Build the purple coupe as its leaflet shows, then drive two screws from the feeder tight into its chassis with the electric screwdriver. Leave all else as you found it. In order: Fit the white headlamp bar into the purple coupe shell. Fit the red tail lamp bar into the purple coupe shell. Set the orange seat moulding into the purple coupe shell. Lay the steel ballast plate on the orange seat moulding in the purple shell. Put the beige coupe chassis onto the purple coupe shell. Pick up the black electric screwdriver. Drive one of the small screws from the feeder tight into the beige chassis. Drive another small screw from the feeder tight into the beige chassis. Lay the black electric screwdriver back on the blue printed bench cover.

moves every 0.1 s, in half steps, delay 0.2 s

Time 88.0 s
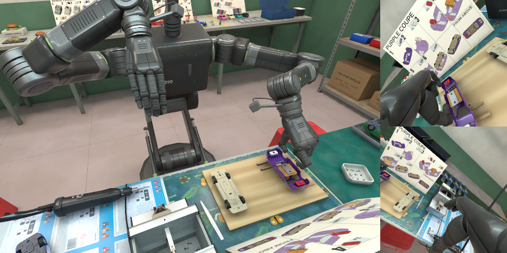C539 R481566356500600500529500404096t515488623i521606624m504606625r487607622l472604602e403552366 L576621354510599503469500595028t516483607i516423608m506457574r490460566l478461559e612583439

Lt502505508i500493510m499499512
Lt503514515i502483516m498489532
Lt499522515i505477513m499460546
Lt497523507i507482505m501441535
Lt498514501i506494501m502457516
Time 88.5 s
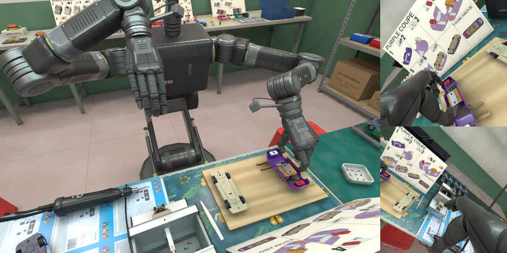C539 R481566356500600500529500404096t515488623i521606624m504606625r487607622l472604602e403552366 L576621354510599503469500595048t518493619i517408623m505452599r490460566l478461559e612583439

Lt499507499i503498499m502476501
Lm500490499
Lm500494500
Lt500495501i500501500m500502500
L492498500500506500500t500489501i500510501m500510500
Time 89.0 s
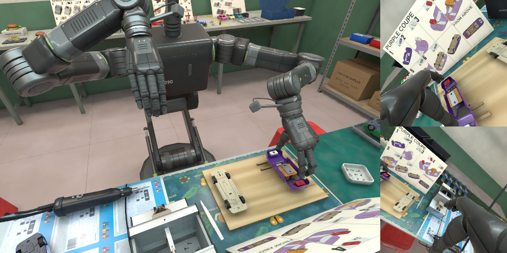C539 R481566356500600500529500404096t515488623i521606624m504606625r487607622l472604602e403552366 L576621354510599503469500595096t515512623i523395624m506395625r490460566l478461559e612583439

L481498496501516501500t500485501i500516501m500512500
L471496492500526503500t500487500i500514500m500513500e498494496
L464496491499532504500t500497500i500501500m500502500
L459496492500536506500t500492500i500504500m500506500r500500498l501500499
L457498490500538506500t500497500m500504500r500500501l501500501
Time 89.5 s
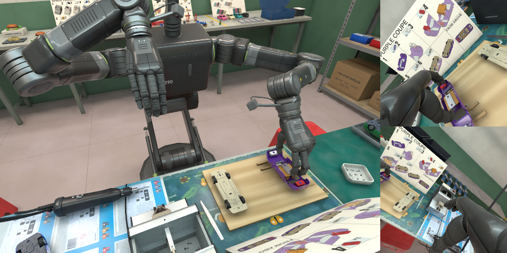C539 R481566356500600500529500404096t515488623i521606624m504606625r487607622l472604602e403552366 L572620353509600502482500598070t515496624i523411625m506409625r490460566l478461559e612583438

L459496489500538506500t500496500i500502500m500501500r500500501l501500500
L457496490500540506500t500501500i500501500m500502500r500500501l500500501
L457496490500540506500
L459498489500538506500
L459500489500538506500
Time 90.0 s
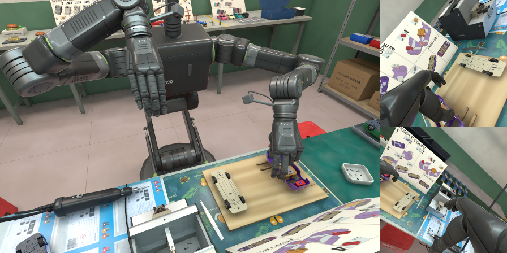C539 R481566356500600500529500404096t515488623i521606624m504606625r487607622l472604602e403552366 L561620349504600500517499599065t515492624i523413625m506412625r490460566l479461559e611583436

L459500489500536506500
L457498490499538504500
L457498490499538501500
L456500489500538500500e479500467
L457502490500538500500
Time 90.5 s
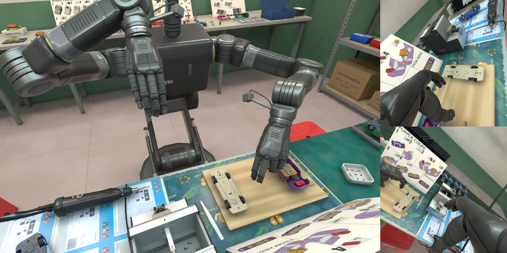C539 R481566356500600500529500404096t515488623i521606624m504606625r487607622l472604602e403552366 L550621346500600500550500587064t515493624i523414625m506414625r490460566l479461560e607585430

L459502489500538500500
L459502489500538500500
L456502489500538500500
L457504490500538500500
L457504490500540500500
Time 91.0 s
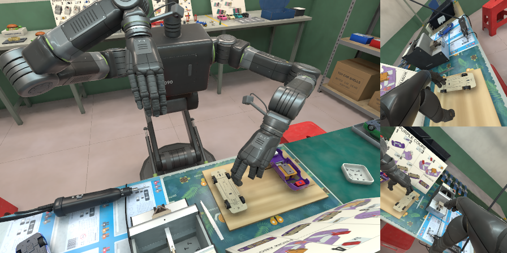C539 R481566356500600500529500404096t515488623i521606624m504606625r487607622l472604602e403552366 L539622342500600500576500565064t515493624i523414625m506414625r490460566l479461560e601586421

L457502490499538501500
L464500491499532501500
L476500494500522500500
L486500498500514500500
L492498500500508500500
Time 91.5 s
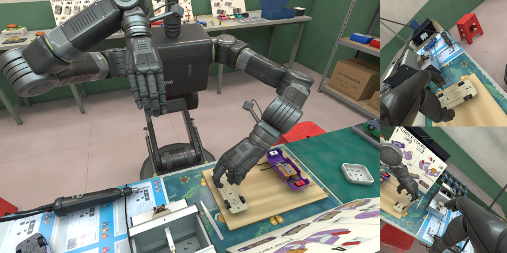C539 R481566356500600500529500404096t515488623i521606624m504606625r487607622l472604602e403552366 L529623339500600500593500537064t515493624i523414625m506414625r490460566l479461560e592588412

hold
L499498501
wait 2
L500516503
L500534503
L503542503e500516506
